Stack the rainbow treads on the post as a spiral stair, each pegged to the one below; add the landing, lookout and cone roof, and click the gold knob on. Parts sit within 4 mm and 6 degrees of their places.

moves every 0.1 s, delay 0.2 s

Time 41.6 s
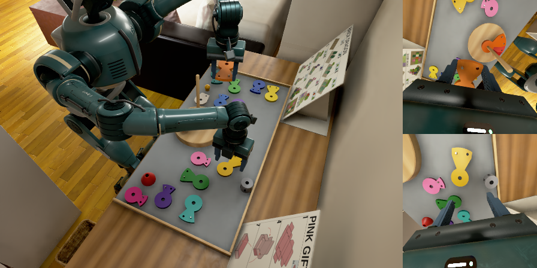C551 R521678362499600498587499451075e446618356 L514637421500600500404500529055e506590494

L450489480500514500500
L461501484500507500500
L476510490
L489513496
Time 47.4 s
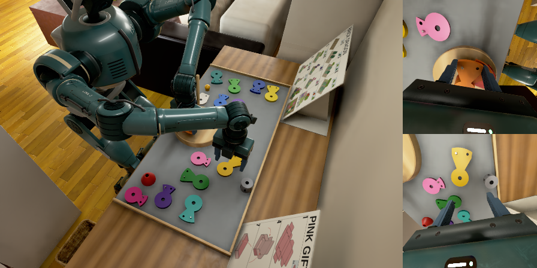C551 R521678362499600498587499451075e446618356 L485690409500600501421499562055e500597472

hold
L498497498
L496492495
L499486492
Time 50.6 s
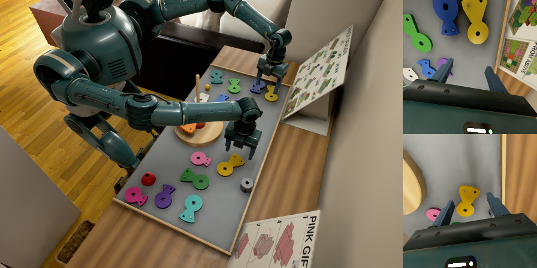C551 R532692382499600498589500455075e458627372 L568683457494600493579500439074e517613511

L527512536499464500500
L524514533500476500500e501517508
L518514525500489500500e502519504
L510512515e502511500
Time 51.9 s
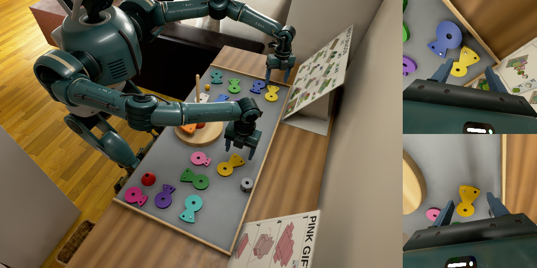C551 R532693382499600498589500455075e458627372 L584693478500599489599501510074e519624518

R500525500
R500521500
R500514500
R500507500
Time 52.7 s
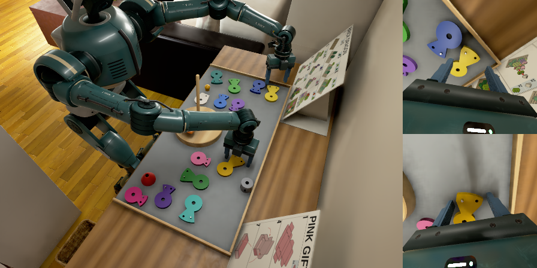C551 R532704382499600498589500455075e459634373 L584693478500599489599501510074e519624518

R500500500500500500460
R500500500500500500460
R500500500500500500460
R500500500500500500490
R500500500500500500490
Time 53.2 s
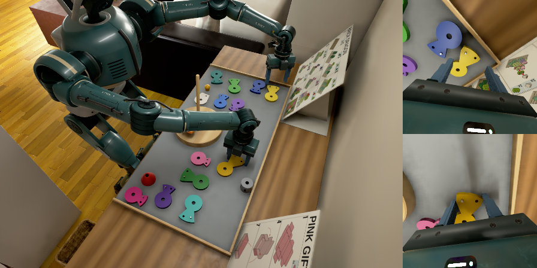C551 R532704382499600498589500455056e459634373 L584693478500599489599501510074e519624518

R500496500500500500490
R500489500
R499476500500501500500
R497462501500503500500
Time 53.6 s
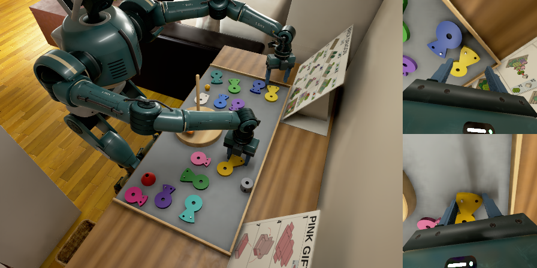C551 R532703382499600498589500455055e459634373 L584693478500599489599501510074e519624518

R495449503500513500500 L500500500
R493440505500527500500
R492438505500540501500
R491441506500548501500
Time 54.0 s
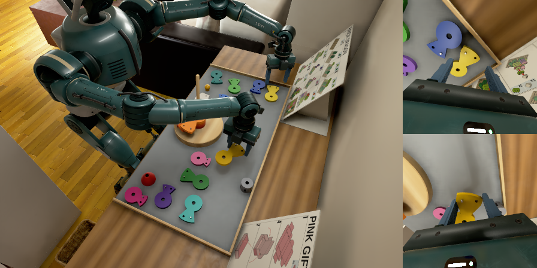C551 R531685383500600498582499442055e457625370 L584693478500599489599501510074e519624518

R491444506500552501500
R490445506500553500500e492467505
R488446508500554500500
R485448510500554501500
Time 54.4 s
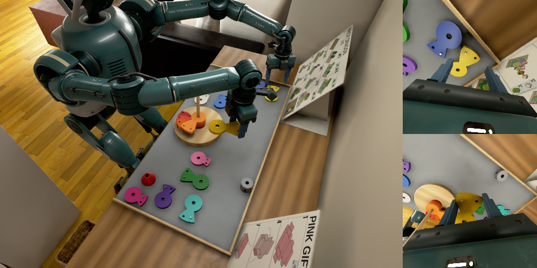C551 R527659385498600499522500402055e454611370 L584693478500599489599501510074e519624518

R481451513501553501500
R475455516500553500500
R467463520500551500500
R460475526500548500500e469470489
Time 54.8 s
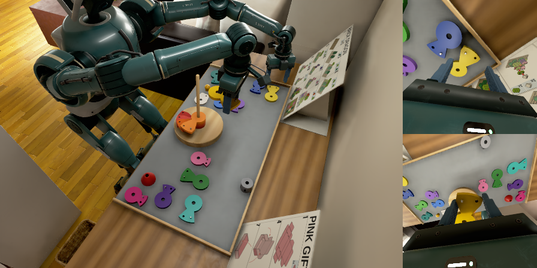C551 R519637390498600502444500417055e449597372 L584693478500599489599501510074e519624518

R456487528501539501500e468473489
R455496529501527501500
R463504524501516500500
R475511516
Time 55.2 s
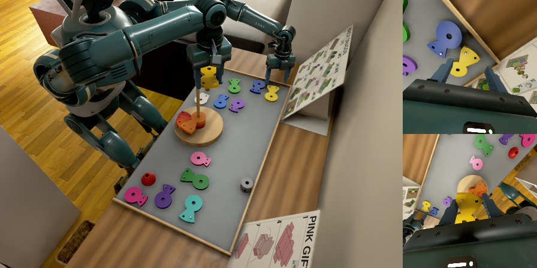C551 R502627402500600502405501467055e436584368 L584693478500599489599501510074e519624518

R487513508500501501500
R496511503500500501500
R500507501
hold
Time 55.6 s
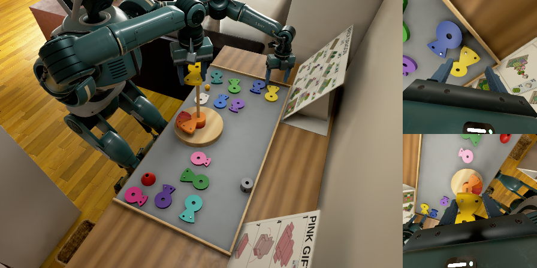C551 R492631408500600502403500477055e429581365 L584693478500599489599501510074e519624518

hold
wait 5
R500506500500501500500
R500511500
R500512500500501500500
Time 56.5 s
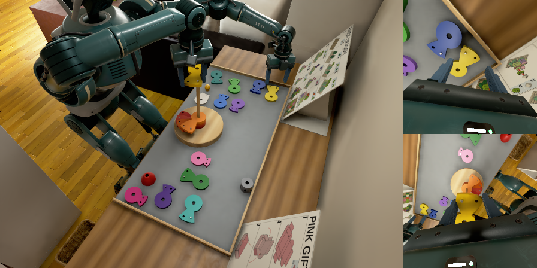C551 R492632408500600503403500477055e429581364 L584693478500599489599501510074e519624518

R500511500
R500511500
R500511500
R500507500
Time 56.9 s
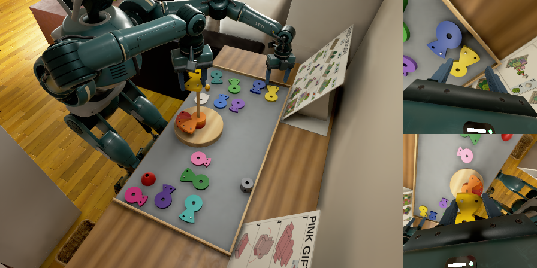C551 R492637408500600503402500478055e430582363 L584693478500599489599501510074e519624518

hold
hold
hold
R501506500 L500505499
R501515500 L500511499
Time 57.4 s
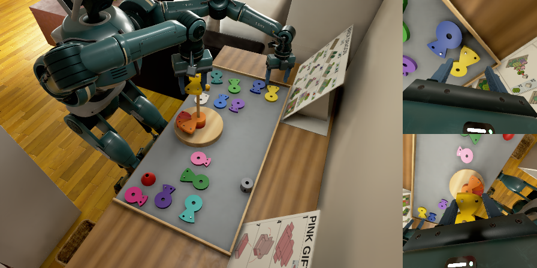C551 R492640408500600503402500478055e431583363 L584693478500599489599501510074e519624518

R500528500 L500520499499500499500
R500539500 L500524500
R500547500 L500521500
R500550500 L500514500
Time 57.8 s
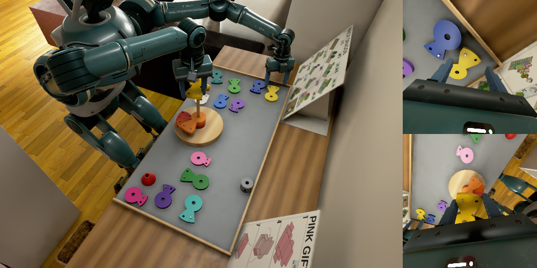C551 R492647408500600503402500478055e432586362 L584698477501599489600500510074e519626517

R500551500500499500500e512516498 L500506500
R500549500 L500502500
R500543500
R500535500
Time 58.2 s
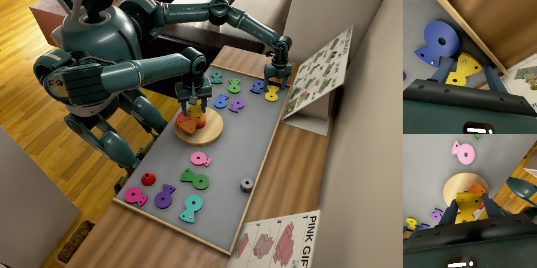C551 R492669408499600503403500478055e437593360 L584704477501599488599500510074e519630517

R500523501
R500514501
R500510500
R500508500
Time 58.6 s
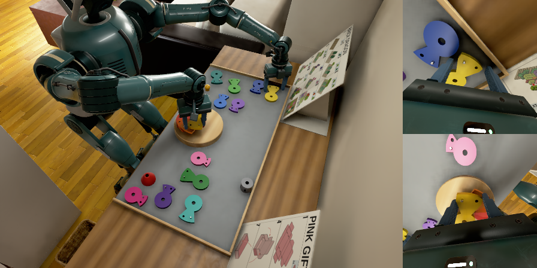C551 R492684408499600502403500477055e441599360 L584704477501599488599500510074e519630517

hold
hold
R500501500
hold
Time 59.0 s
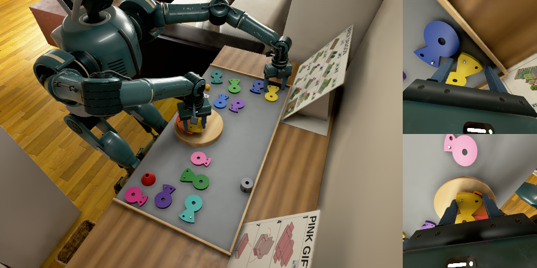C551 R492687408500600503403500477055e442601360 L584704477501599488599500510074e519630517

R500501500500500500517 L500500500500500500460
L500500500500500500460
L501500500500500500460
L500500500500500500460
L500500500500500500460
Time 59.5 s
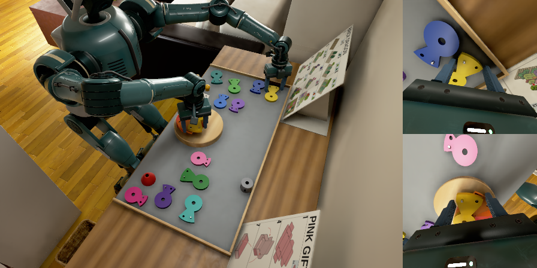C551 R492688408500600503403500477072e442601360 L584704477501599488599500510060e519630517

L500500500500500500490
R500499500 L500499500500500500490
R501495496 L500494500500500500490
R502490491500499500500 L499486499
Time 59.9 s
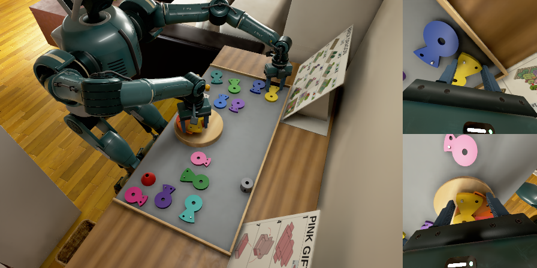C551 R492688408500600503403500477072e442601360 L584704477501599488599500510055e519630517

R503484482500490500500 L494476495500501500500
R503482474500479500500 L487467489500503500500
R501487474500466500500 L477461481500508501500
R500493479501455500500 L469457473500516501500
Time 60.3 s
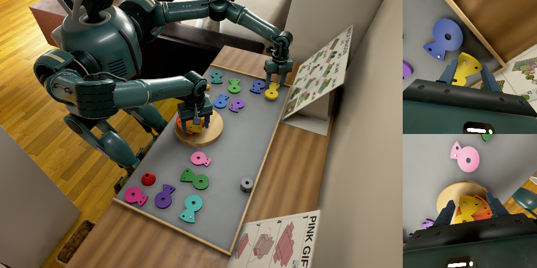C551 R493682402499600502406500467072e439600357 L582696476501599488600500509055e519626518

R499496483500449500500 L464457470500526501500
R499497485500448500500e494507492 L461457468500535501500
R499498486500448500500e495506493 L459458467500543501500
R498499485500448500500e495507493 L459458466500548501500
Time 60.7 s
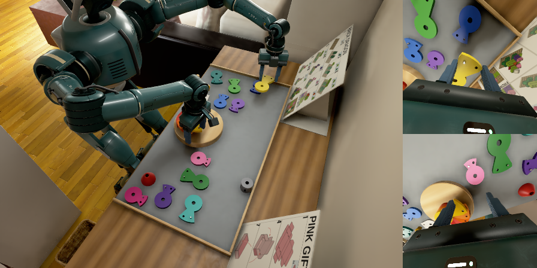C551 R493679393498600502448501415072e434604351 L568678465498599489598500479055e517614523

R498500485500448500500 L459459466500549501500
R498499486500448500500 L459460466500549501500
R497499486499448500500 L459460467499549500500
R497500486499448500500 L459461467499548500500e494481474
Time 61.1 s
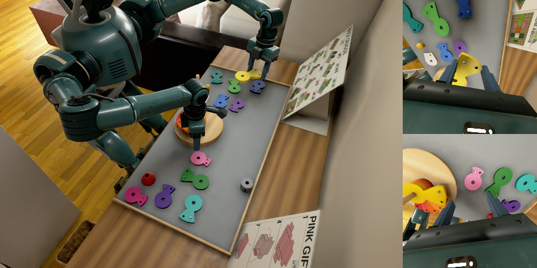C551 R492679386497600500524501403072e432607348 L550659451491599494559500420055e515606518

R497500487500449500500 L458462466500548501500
R496500487500449500500e491504493 L458463465500548500500
R496500486499448500500e490503493 L458465465500548500500
R496500487499448500500e490505493 L458467465500546500500
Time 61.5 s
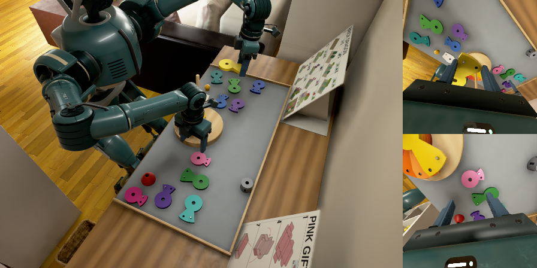C551 R491678381498600497585500448072e428610344 L531642436488599501489500401055e512598507

R495501487500448501500e488506492 L456472463500538501500
R495501487500448500500e487506492 L455478462500529501500
R495501488500448500500e487506492 L458489465499520500500
R494501488499448500500e486506492 L463499469499511500500
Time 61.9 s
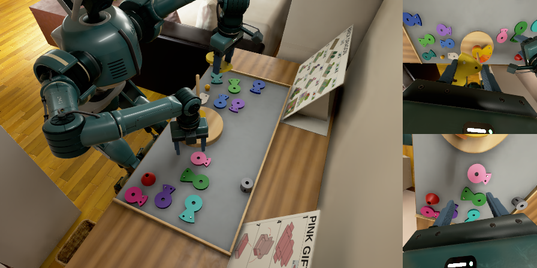C551 R489678375501600496597500524072e423612341 L512629421491599508433500426055e506592491

R494502487499449500500e485506492 L475507479500504500500
R493502486500450500500e484507492 L486511488500501500500
R490504482500453500500e480508491 L494512495
R487507478500460500500e478509491 L499509499
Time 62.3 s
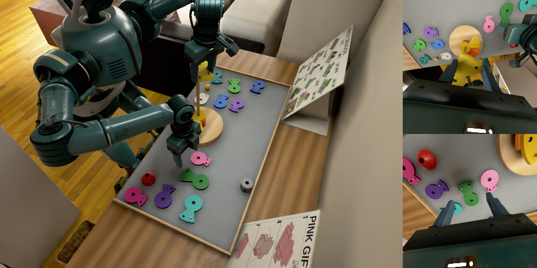C551 R486679369504600497552500586072e417615338 L498629410493599509422501437055e499591478

R489510481500477500500 L501505500
R493512488500492500500
R497511494
R499507498
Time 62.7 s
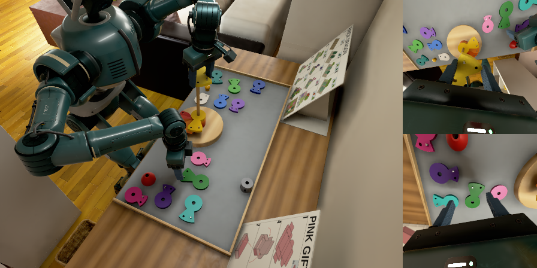C551 R481682361505600500507500600072e409619334 L497632409493599509422500437055e500592478

hold
hold
R500500500
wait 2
L500505500
L500510500500499500500
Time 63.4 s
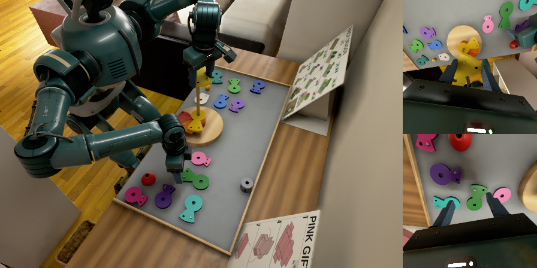C551 R481685360505600500507500600072e408620334 L497632409493599509422500437055e500592478

L500511501
L500511501
L500511500
L500511500
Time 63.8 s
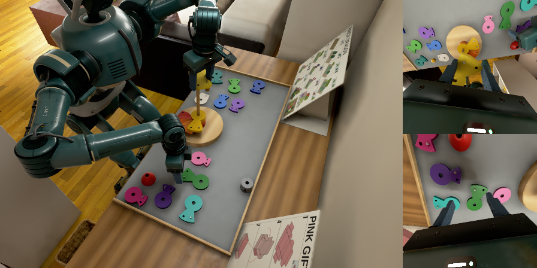C551 R481685360505600500507500600072e408620334 L497636409493599509423500436055e501593478

L499508500
hold
hold
L501496495
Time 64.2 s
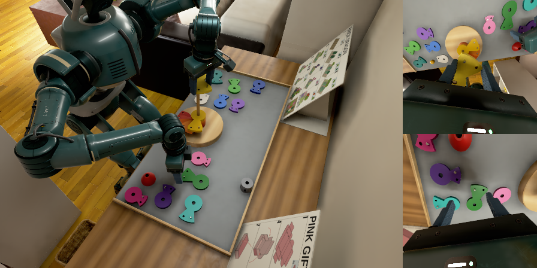C551 R481685360505600500507500600072e408620334 L497640409493599509423500437054e502595479

L503492490
L508495484
L515502480
L526519480499500499500
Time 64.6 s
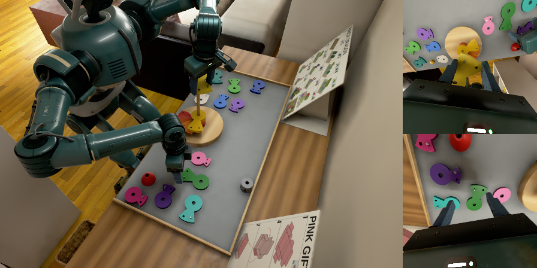C551 R481685360505600500507500600072e408620334 L498638407493599509423500437054e501595476

L536536483498500498500
L541548488497501498500
L542554493496501497500
L540556503495501496500
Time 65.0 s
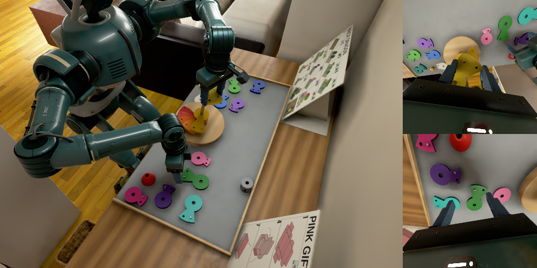C551 R481685360505600500507500600072e408620334 L508645399493599509423500436055e499601468

L537559513495501496490
L534564524496501497490
L528568530496501497490
L521565532
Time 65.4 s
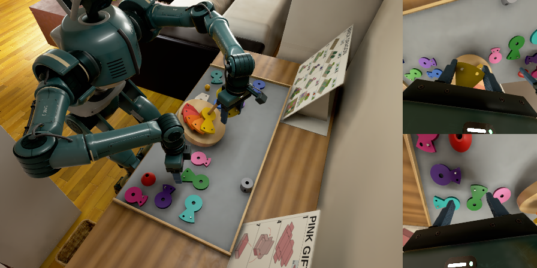C551 R480685360506600500507500600072e408620334 L525666400497600504422500437057e505613469

L501501495498500499500
hold
hold
hold
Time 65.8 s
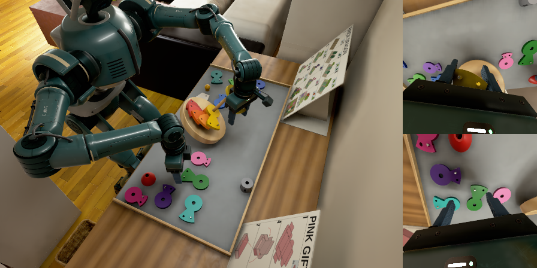C551 R481685360505600500507500600072e408620334 L530672404496600505423500436055e507616472

L500503500499501500490
L500502500
L500501500
L500500500
L499500500
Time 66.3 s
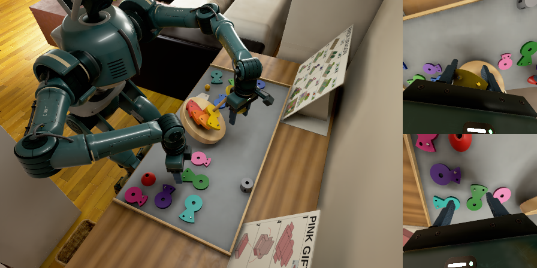C551 R481685360505600500507500600072e408620334 L530672404497600503423499437055e508615473

L497500500499500498500
L496499500499500497500
L495499501499500496500
L494499501499501496500
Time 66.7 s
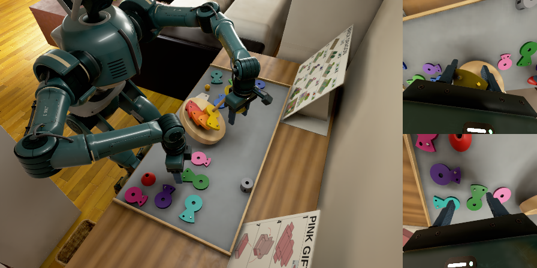C551 R481685360505600500507500600072e408620334 L530671404499600502423501436055e508614474

L493499501500501495500
L493499501500500494500
L492499500499500493500
L492499501499500494500
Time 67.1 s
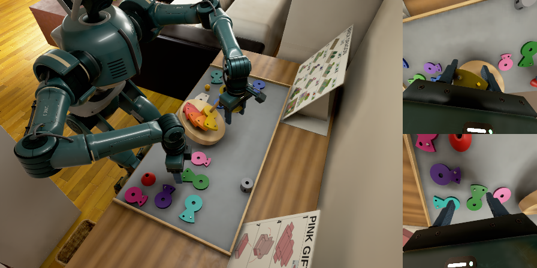C551 R481685360505600500507500600072e408620334 L527670404507600502423507437054e509612476

L492499501499500494500
L492500501499501494500
L492500501499501493490
L492501501499500493490
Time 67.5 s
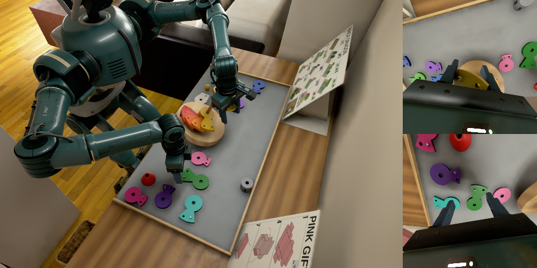C551 R481685360505600500507500600072e408620334 L523669405517599502424514436052e508608478

L493501500498500494490
L492502500498500494490
L493502501498500493490
L492503500498501494490
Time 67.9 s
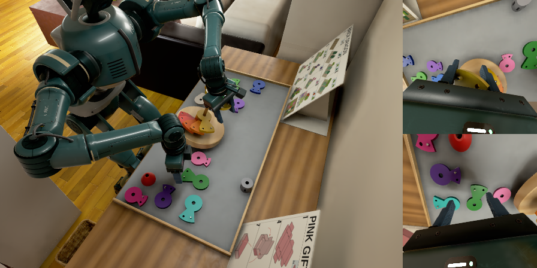C551 R481685360505600500507500600072e408620334 L520669405527596501426521436050e507604478

L493503500498501494500
L493503500498500494500
L494503501498500494500
L494503501498500495500
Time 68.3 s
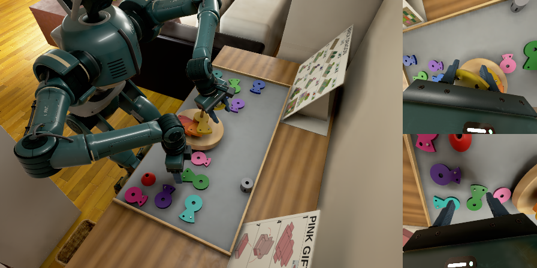C551 R481685360505600500507500600072e408620334 L516669405537593501429529436049e505601478

L495503501498501495500
L496503501498501495500
L496504501498501496500
L497504501498501497500
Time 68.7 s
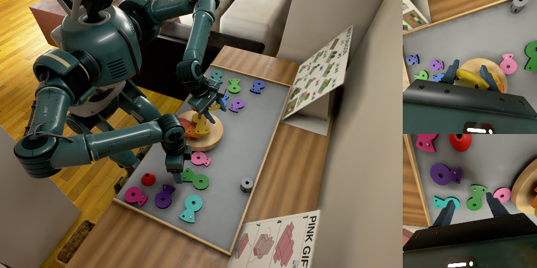C551 R481685360505600500507500600072e408620334 L513669405545589500431535436049e503599476

L497504501498501497500
L498504501497501497500
L499504502497501498500
L498505502497501498500
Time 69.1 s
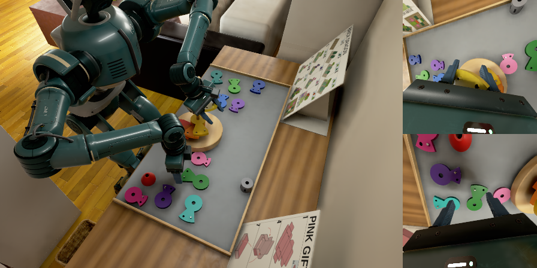C551 R481685360505600500507500600072e408620334 L511669405549587501433538436049e502598474

L498505502498500497500
L498505501
L498505501497501497500
L498506501
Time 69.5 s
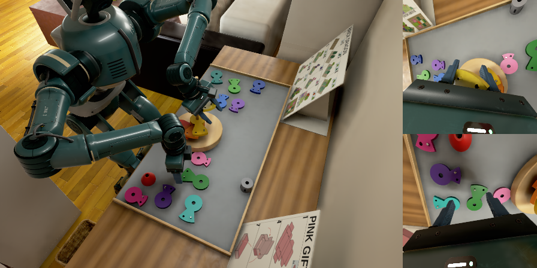C551 R481685360505600500507500600072e408620334 L510669406552586501434540436049e501597473

hold
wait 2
L499503501498500500509
L499500500500500501500
L498498500500500501500
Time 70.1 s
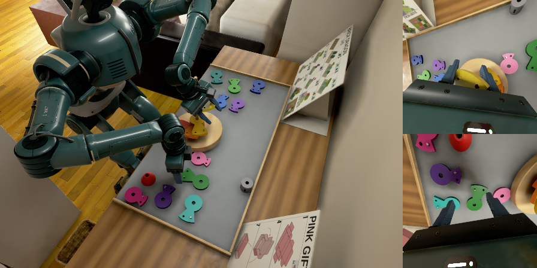C551 R481685360505600500507500600072e408620334 L509669405553585501435541437049e500597473

R500500500 L497498501500499502500
L496497501501498503500
L496497501502498505497
L496497501501499506500
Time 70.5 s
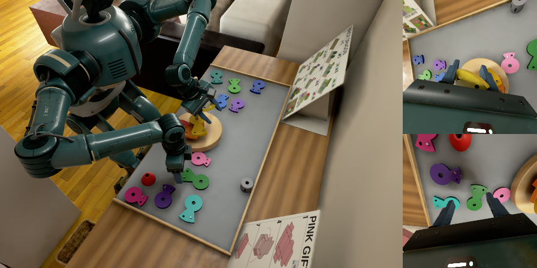C551 R481685360505600500507500600072e408620334 L509669406552585503434542438048e500597472

L496497500501499506500
L495496500501498507500
L494495500501498508509
L495494500501499508509
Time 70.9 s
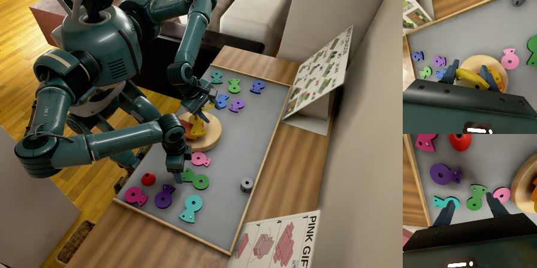C551 R481685360505600500507500600072e408620334 L508668406546588507433540438050e500598472

L496494500500499508509
L496494499500499508509
L496494499500500508509
L496494498499500508509
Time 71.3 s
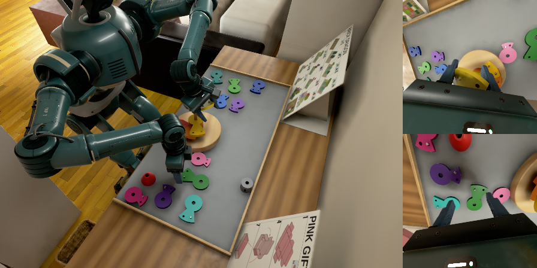C551 R481685360505600500507500600072e408620334 L506666407537593510430534438054e501599473

L496494499499500508509
L497494499499501508500
L498493499498501507509
L498494499497501507500
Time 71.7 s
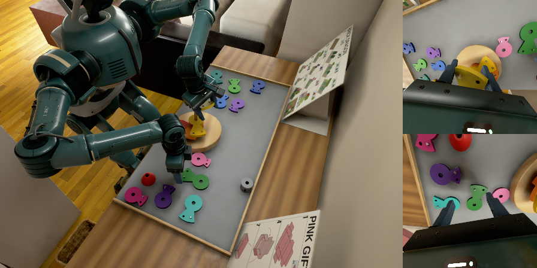C551 R481685360505600500507500600072e408620334 L504664406526596509426526438056e503600474

L497495499497502506509
L498494499497502505500
L498495500496502505500
L499494499496502505500
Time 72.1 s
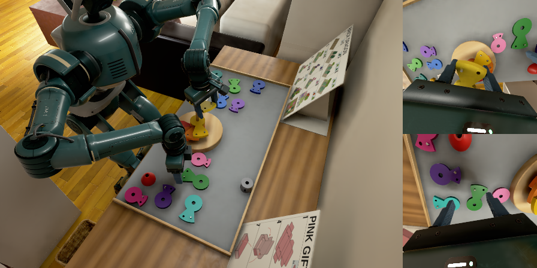C551 R481685360505600500507500600072e408620334 L503662405515599506422516439057e505601476

L499494499496501505500
L499495500497501504509
L499495500497502504500
L500496500497502504500
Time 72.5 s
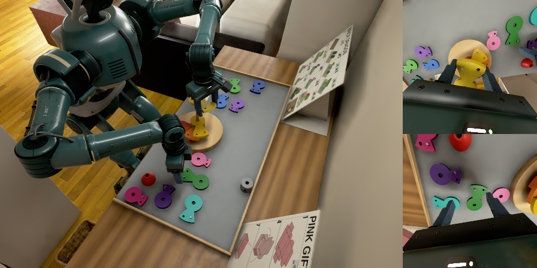C551 R481685360505600500507500600072e408620334 L503660405508600500420507440057e507602479

L500497500497501503500
L500498500498500502500
L500498500499501502500
hold
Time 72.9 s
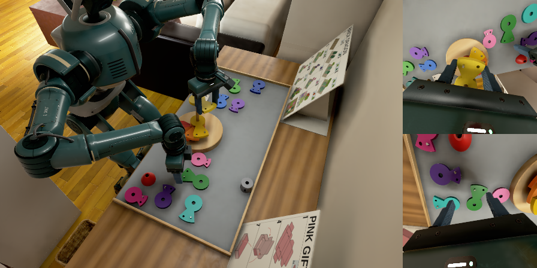C551 R481685360505600500507500600072e408620334 L503658405502600496419499442057e508603482

L500499500499500501500
Le500497502
hold
hold
